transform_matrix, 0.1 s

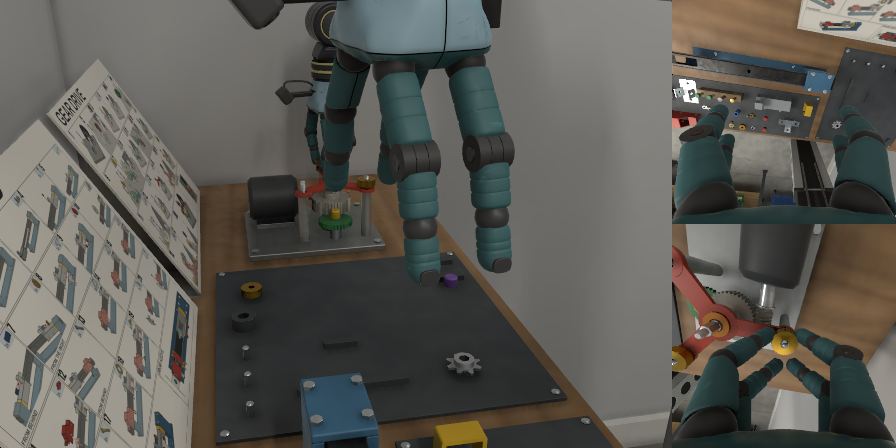R 314 -547 957, 1 1 -100, 9 -100 0, 19, tips 20 -16 132, 19 19 132, -19 10 130, -19 -9 130. L 490 163 1155, 0 0 -100, 0 -100 0, 112, tips 19 66 131, 19 -66 131, -19 -66 131, -19 66 131. Base. Camera 627 473 1286, -28 -88 -39, -95 31 -2
right matrix: 0.996 0.093 0.014 0.314 0.093 -0.996 0.005 -0.547 0.014 -0.004 -1.000 0.957; gripper: 0.019; thumb: 0.020 -0.016 0.132; index: 0.019 0.019 0.132; middle: -0.019 0.010 0.130; ring: -0.019 -0.009 0.130
left matrix: 1.000 0.000 -0.003 0.490 0.000 -1.000 0.000 0.163 -0.003 0.000 -1.000 1.155; gripper: 0.112; thumb: 0.019 0.066 0.131; index: 0.019 -0.066 0.131; middle: -0.019 -0.066 0.131; ring: -0.019 0.066 0.131
base: 0.000 0.000 0.000

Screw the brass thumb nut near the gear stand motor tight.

right matrix: 0.995 0.098 0.003 0.308 0.098 -0.995 0.004 -0.548 0.003 -0.004 -1.000 0.955; gripper: 0.018; thumb: 0.020 -0.017 0.132; index: 0.019 0.020 0.132; middle: -0.019 0.011 0.130; ring: -0.019 -0.010 0.130
left matrix: 1.000 0.000 -0.003 0.489 0.000 -1.000 -0.001 0.163 -0.003 0.001 -1.000 1.156
